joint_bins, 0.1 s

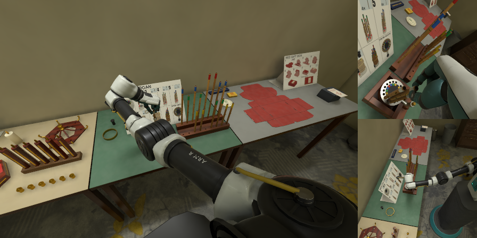R joints 64 -10 28 -43 -101 101, 626 -241 253, -1 -4 -100, -11 -99 4, 0, tips 15 35 125, 16 56 126, 6 45 63, -10 43 55, -22 42 50. Torso joints 456. Base. Head -32 44. Camera 63 -46 762, 61 -38 -70, -53 -85 0

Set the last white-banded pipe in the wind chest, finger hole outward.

128 128 127 128 129 129 0 128 128 128 128 128 128 128 128 128 128 128 128 128 128 128 128 128 128 128 128 128
